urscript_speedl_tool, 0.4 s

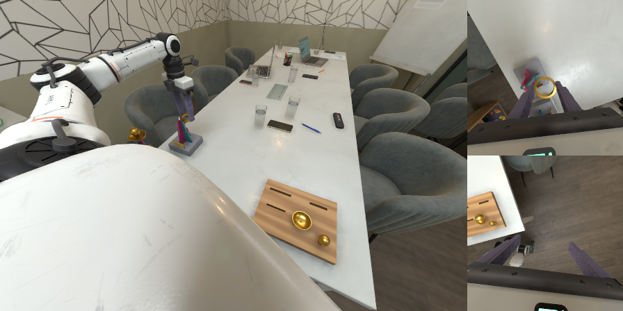R 524 254 -74, 0 100 0, 66 0 -75, 128. L -206 379 597, 1 100 0, 77 -1 -64, 56. Base. Head 48 47. Camera 597, 0 73 68, 100 0 0

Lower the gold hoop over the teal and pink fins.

speedl(in_tool([0.000, 0.000, 0.000, 0.00, 0.00, 0.00]), a=5) # right
rq_move(0) # right
speedl(in_tool([-0.007, -0.146, 0.022, 0.00, 0.00, 0.00]), a=5) # left
rq_move(163) # left
set_base([0.000, 0.000, 0.000])
set_head([0.00, 0.00])
